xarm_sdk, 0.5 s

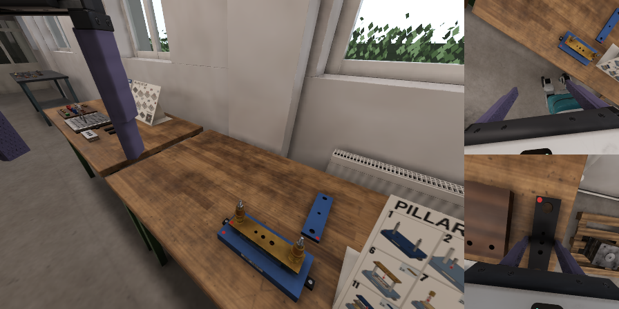R 188 -803 16, 0 0 -100, -59 -80 0, 70. L 328 178 429, 0 0 -100, 0 -100 0, 128. Base. Camera 159 -2 527, 84 -2 -55, -2 -100 0
right.set_servo_cartesian([188.5, -802.8, 15.6, -179.9, 0.2, -36.5])
right.set_gripper_position(464)
left.set_servo_cartesian([327.7, 178.0, 429.0, 180.0, 0.0, 0.0])
left.set_gripper_position(850)
base.move(0.0, 0.0, 0.0)

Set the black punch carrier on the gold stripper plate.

right.set_servo_cartesian([188.5, -803.1, 15.5, -179.9, 0.2, -36.5])
right.set_gripper_position(304)
left.set_servo_cartesian([327.6, 178.2, 429.0, 180.0, 0.0, 0.0])
base.move(-0.3, 0.0, 0.0)
